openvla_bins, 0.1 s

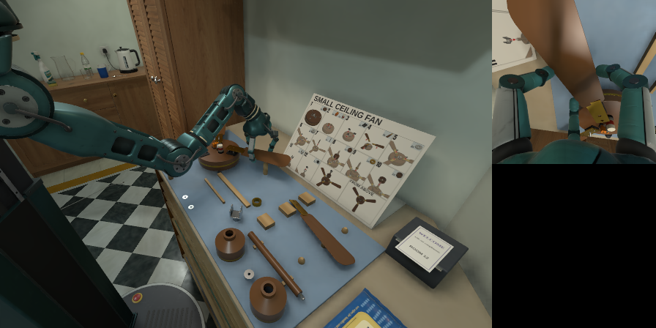R 48 -48 878, 8 75 65, -99 14 -3, 72, tips 0 -43 152, 41 24 153, -37 21 152. Base. Camera 566, -2 -81 -58

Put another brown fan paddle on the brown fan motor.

128 129 129 128 128 128 99 128 128 128 128 128 128 128 128 128 128 128 128
